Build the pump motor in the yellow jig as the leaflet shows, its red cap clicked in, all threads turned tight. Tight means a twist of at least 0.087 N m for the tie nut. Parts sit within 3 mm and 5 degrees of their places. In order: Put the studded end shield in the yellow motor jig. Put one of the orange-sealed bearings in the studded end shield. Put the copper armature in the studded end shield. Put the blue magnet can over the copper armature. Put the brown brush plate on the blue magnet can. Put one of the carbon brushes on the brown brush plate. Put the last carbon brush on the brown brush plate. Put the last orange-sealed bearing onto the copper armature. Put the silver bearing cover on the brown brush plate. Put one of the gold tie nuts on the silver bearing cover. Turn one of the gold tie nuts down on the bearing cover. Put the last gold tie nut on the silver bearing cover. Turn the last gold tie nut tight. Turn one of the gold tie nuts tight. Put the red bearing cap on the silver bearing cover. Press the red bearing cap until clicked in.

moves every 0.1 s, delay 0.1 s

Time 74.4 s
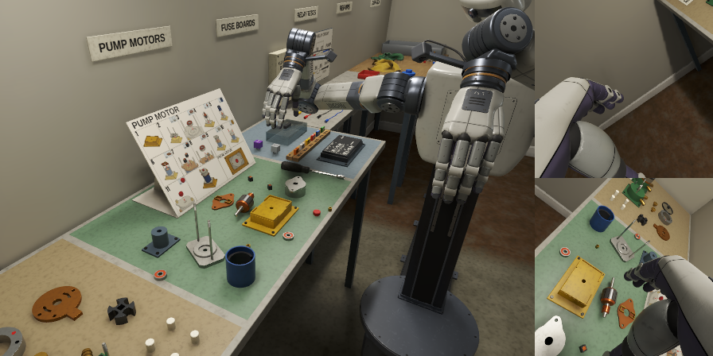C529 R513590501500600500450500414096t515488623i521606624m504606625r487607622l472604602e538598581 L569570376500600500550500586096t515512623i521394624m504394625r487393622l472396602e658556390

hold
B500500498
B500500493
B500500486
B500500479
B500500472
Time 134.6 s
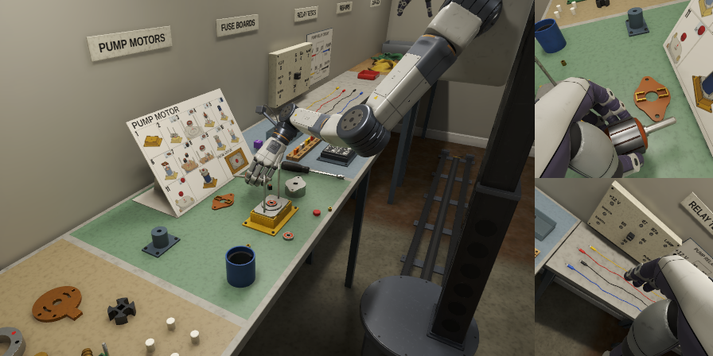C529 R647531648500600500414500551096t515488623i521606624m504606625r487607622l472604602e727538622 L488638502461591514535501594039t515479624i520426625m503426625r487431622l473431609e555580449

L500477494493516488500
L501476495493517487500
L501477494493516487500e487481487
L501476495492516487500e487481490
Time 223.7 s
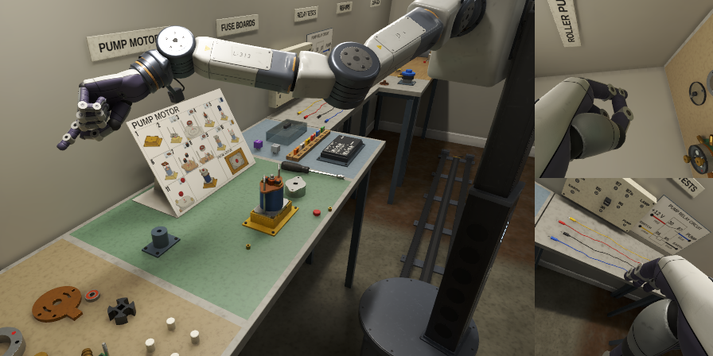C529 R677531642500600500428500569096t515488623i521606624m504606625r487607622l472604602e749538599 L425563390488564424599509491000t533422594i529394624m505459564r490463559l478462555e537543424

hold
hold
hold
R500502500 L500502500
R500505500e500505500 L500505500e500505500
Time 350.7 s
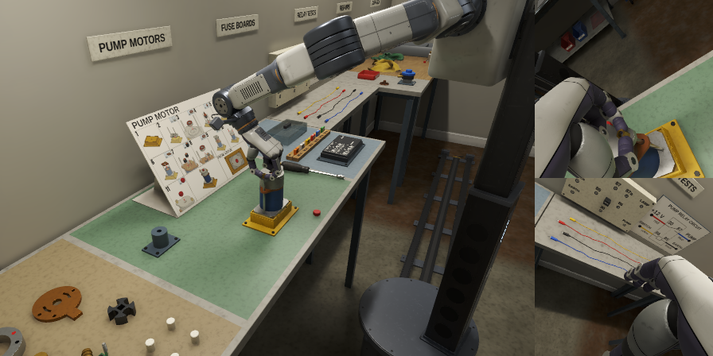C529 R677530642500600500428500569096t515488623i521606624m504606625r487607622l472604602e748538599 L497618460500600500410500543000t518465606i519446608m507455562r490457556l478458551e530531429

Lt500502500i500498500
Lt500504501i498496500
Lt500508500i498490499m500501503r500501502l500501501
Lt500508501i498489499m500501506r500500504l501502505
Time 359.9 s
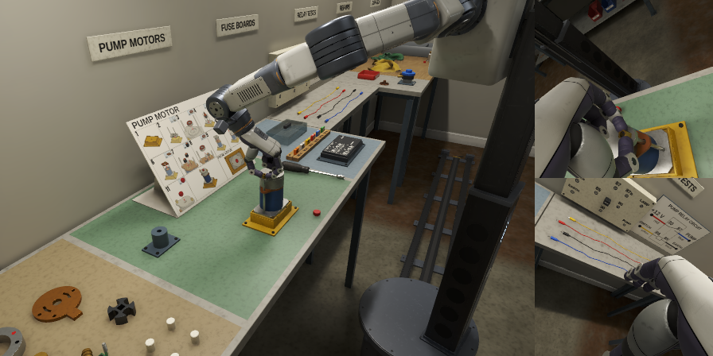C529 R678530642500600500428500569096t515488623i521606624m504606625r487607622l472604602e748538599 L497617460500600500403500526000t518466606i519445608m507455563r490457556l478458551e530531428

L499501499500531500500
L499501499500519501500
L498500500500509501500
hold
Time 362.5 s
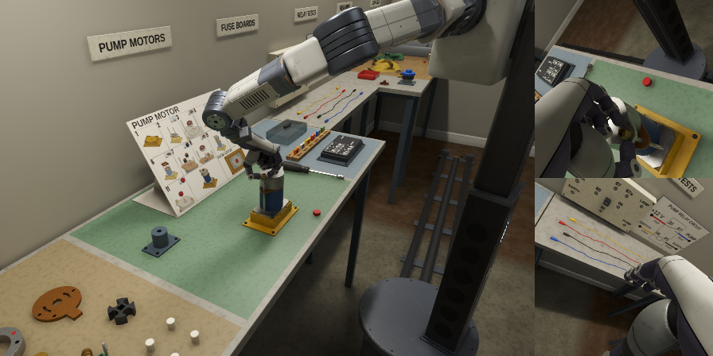C529 R677530642500600500428500569096t515488623i521606624m504606625r487607622l472604602e748538599 L496617460500600499415500447010t518471606i518435608m506457574r490459566l478461559e533527423

L499500499501444501500
L499500498501444501500e518469480
L500500498501444500500
L500500498500444500500
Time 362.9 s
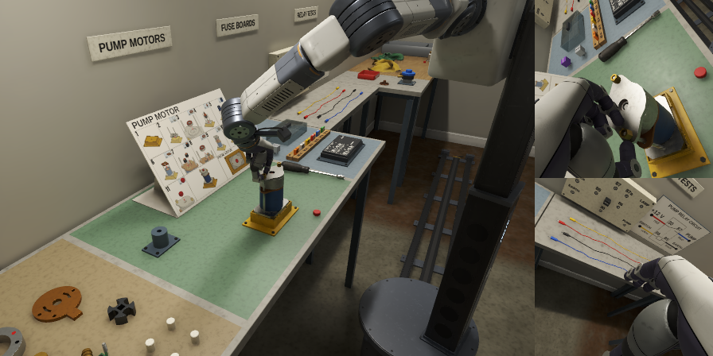C529 R677530642500600500428500569096t515488623i521606624m504606625r487607622l472604602e748538599 L495617460500600500472500404010t518471606i518435608m506457574r490459566l478461559e539516416

L500499498500445500500
L501500498500445501500e517480488
L501500498500445501500
L501500499500444501500
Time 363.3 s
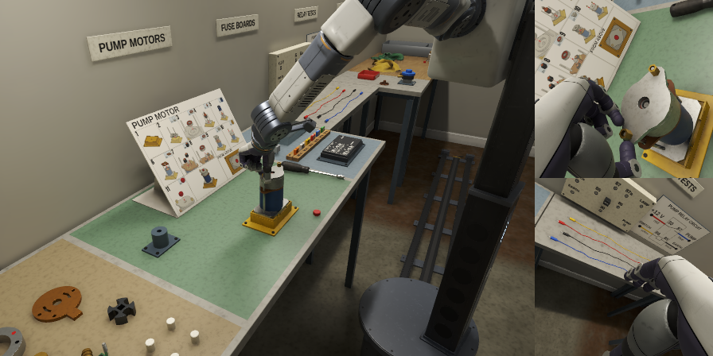C529 R677530642500600500428500569096t515488623i521606624m504606625r487607622l472604602e748539600 L495617459500600500542500409010t518471606i518435608m506457574r490459566l478461559e546506411

L501501498500445500500
L501500499500444500500
L501500499500445500500
L501500499499445501500
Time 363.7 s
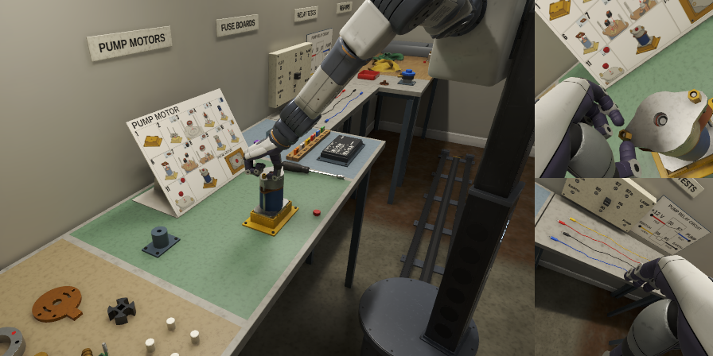C529 R677530642500600500428500569096t515488623i521606624m504606625r487607622l472604602e748538599 L496617459500600501592500461010t518471606i518435608m506457574r490459566l478461559e551506407

L501500499499445501500
L501500499499447500500
L500501500499458500500
L500501501499472500500
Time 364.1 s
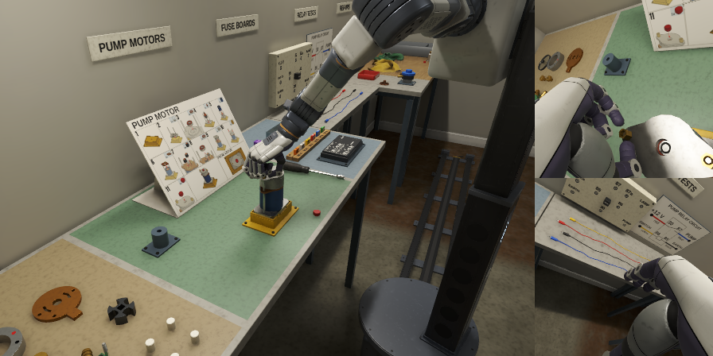C529 R677530642500600500428500569096t515488623i521606624m504606625r487607622l472604602e748538599 L497617458500600501595500530010t518471606i518435608m506457574r490459566l478461559e547512409

L499501501499486500500
hold
hold
hold
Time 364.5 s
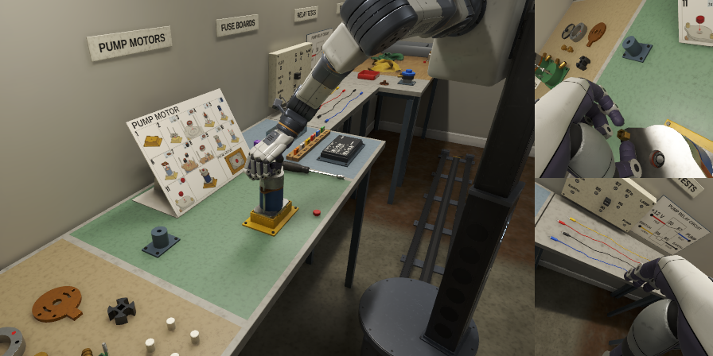C529 R677530642500600500428500569096t515488623i521606624m504606625r487607622l472604602e748538599 L496618458500600500588500547010t518471606i518435608m506457574r490459566l478461559e543515412

hold
L500500500t500495500i501505500
hold
Li501505500
Li500505500
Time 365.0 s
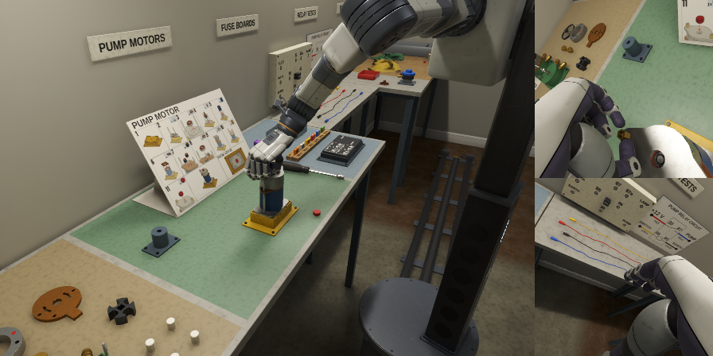C529 R677530642500600500428500569096t515488623i521606624m504606625r487607622l472604602e748538599 L496618458500600500588500547005t518468606i518439608m506457574r490459566l478461559e543515412

Lt500501500i500505500
Lt499504500i500505500
Lt500504500
Lt500495498i501505497m500500499r500500499
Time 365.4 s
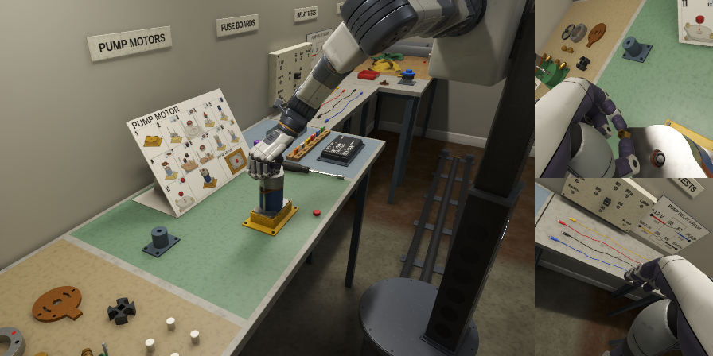C529 R677530642500600500428500569096t515488623i521606624m504606625r487607622l472604602e748538599 L496617458500600500588500547003t518468606i518444608m506457574r490459566l478461559e543515412

Lt501487495i502509494m500500497r500500497l501500498
Lt502483492i503513491
Lm500500497r500500497l501500497
Lt502485492i503515490m500500497r500500497
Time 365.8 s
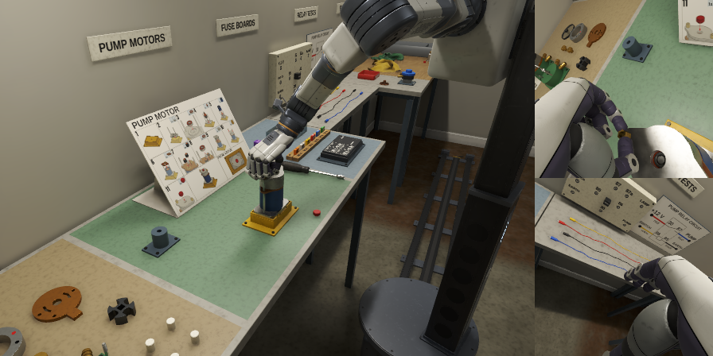C529 R677530642500600500428500569096t515488623i521606624m504606625r487607622l472604602e748538599 L496618458500600500588500547000t518465606i519445608m507457572r490459564l479461558e543515412

L500500500500504500500m500500497l501500498
L500500500500511500500m500500497r500500497l500500498
L499500500500522500500t501486492m500500497l500500498
L499500500500533500500
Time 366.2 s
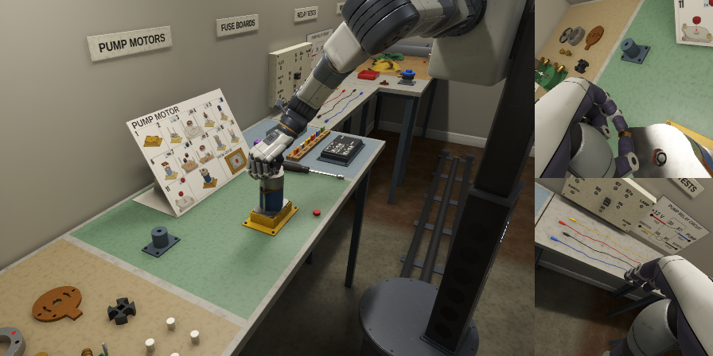C529 R677530642500600500428500569096t515488623i521606624m504606625r487607622l472604602e748538599 L497617458500600500591500542000t518465606i519445608m507457568r490460561l479460555e544514411

L498500501500541500500m500500497r500499497l500499498
L498500501500545500500
L499500501500545500500
L499500501501545500500m500499498r499499498l500499498
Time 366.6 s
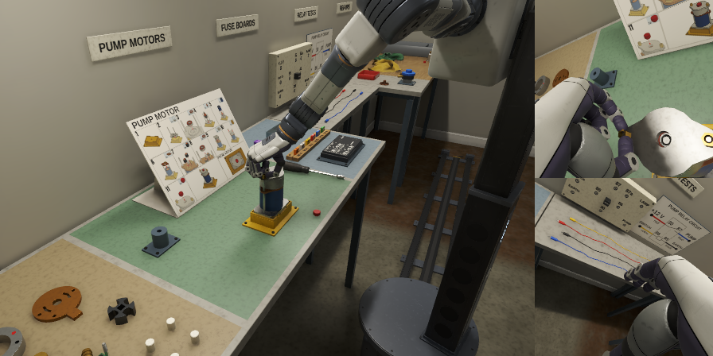C529 R678530642500600500428500569096t515488623i521606624m504606625r487607622l472604602e748538599 L496617458500600499600500495000t518465606i519445608m507456565r490459558l479460553e549509408

L499500501500545500500
L499500501500545500500
L499500501500545500500
L499500501500544499500
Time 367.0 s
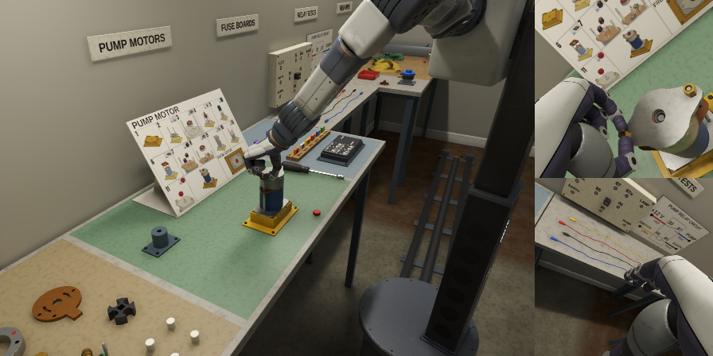C529 R677530642500600500428500569096t515488623i521606624m504606625r487607622l472604602e748538599 L496617459499600499580500440000t518465606i519445608m507456563r490458556l478459551e551505407

L500500502500544499500
L500500502500544500500
L500500501500545500500
L500500501500545500500
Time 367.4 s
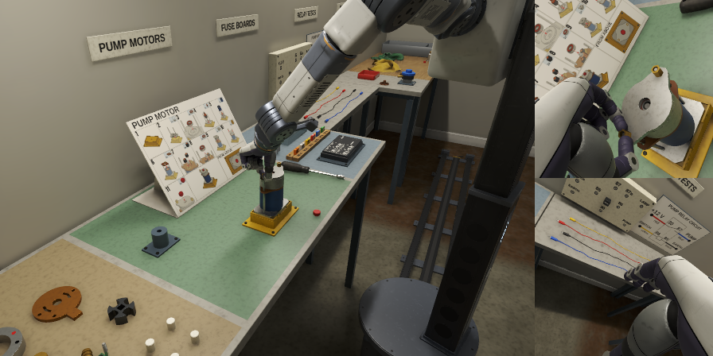C529 R677530642500600500428500569096t515488623i521606624m504606625r487607622l472604602e748538599 L495618459500600500534500406000t518465606i519445608m507456563r490458556l478459551e546506411

L501500501500545499500
L501500501500544499500
L501501501500544499500
L501500501500545500500
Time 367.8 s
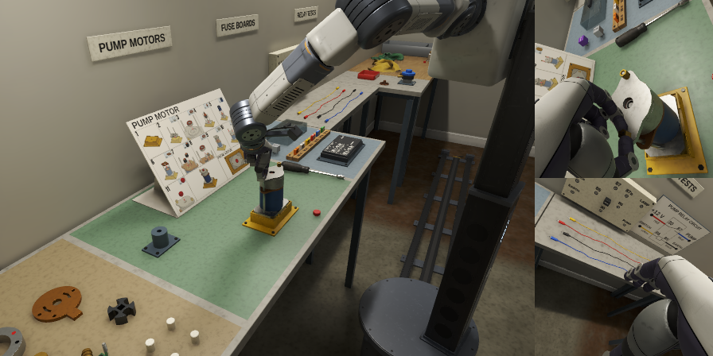C529 R677530642500600500428500569096t515488623i521606624m504606625r487607622l472604602e748538599 L496618460500600500476500403000t518465606i519445608m507456563r490458556l478459551e541514414

L501500500500545500500
L501500500499544500500
L501501500499544500500
L501501500499545500500
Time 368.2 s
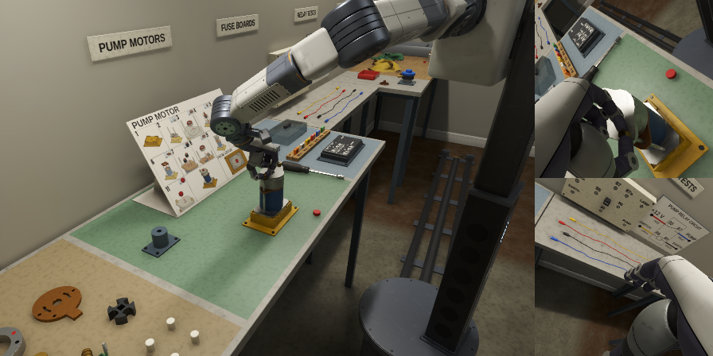C529 R677530642500600500428500569096t515488623i521606624m504606625r487607622l472604602e748538599 L496618460500600500427500432000t518465606i519445608m507456563r490458556l478459551e536524420

L501500499500545500500
L501500499500545500500
L501500499500545500500e490506514
L501500499499544500500
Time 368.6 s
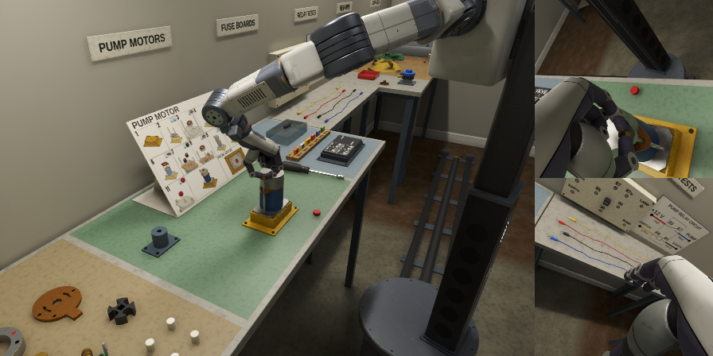C529 R677530642500600500428500569096t515488623i521606624m504606625r487607622l472604602e748538599 L497618460500600500401500485000t518465606i519445608m507456563r490458556l478459551e532530426

L500500499499539500500
L500501499500530500500
L500500499500519500500
hold
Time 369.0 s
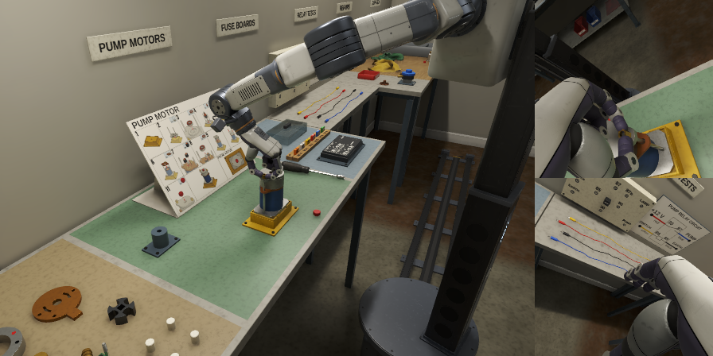C529 R677530642500600500428500569096t515488623i521606624m504606625r487607622l472604602e748538599 L497618460500600500406500535000t518465606i519444608m507456563r490458556l478459551e530531429

hold
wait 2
Lt500493496i501508495
Lt500499500i500501500
Lt500502500i500498500
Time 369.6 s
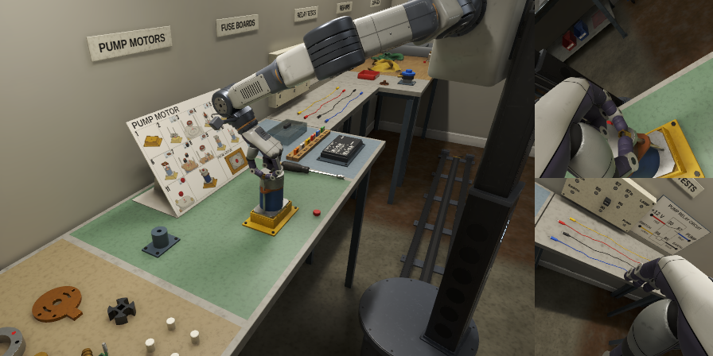C529 R677530642500600500428500569096t515488623i521606624m504606625r487607622l472604602e748538599 L497618460500600499409500542000t518465606i519444608m507456563r490458556l478459551e530531429

Lt500504500i500496500
Lt500508500i499491499m500501503r500501502l500501501
Li499491499m500500506r500501506l501503503
Lt500502500i499495499m500502507r500501505l501502505
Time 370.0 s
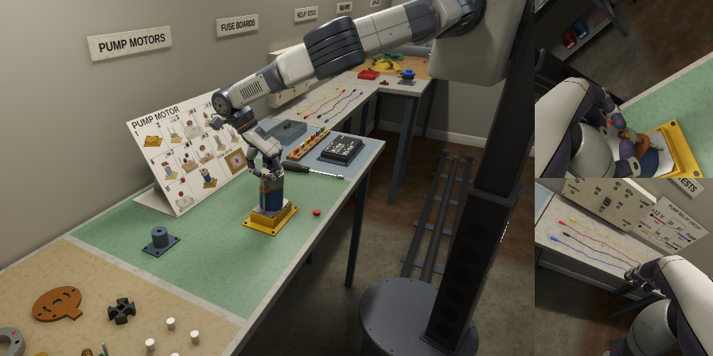C529 R677530642500600500428500569096t515488623i521606624m504606625r487607622l472604602e748538599 L497618460500600500409500542009t518471606i518438608m507456565r490459557l478459551e530531429

Li500499500m500500506
Li500501500m500500505r500500502
Lm500499504r500500502l500499503
L500500500500496500500
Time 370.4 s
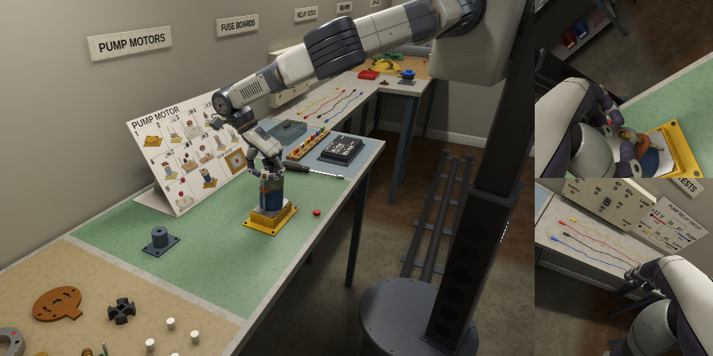C529 R677530642500600500428500569096t515488623i521606624m504606625r487607622l472604602e748538599 L497618460500600500409500542011t518471606i518435608m507457572r490459562l479461556e530531429

L499500500500489500500r500500502l500500503
L499500500500476500500r500500502
L499500501500461500500r500500502
L499500501501450500500r500500502
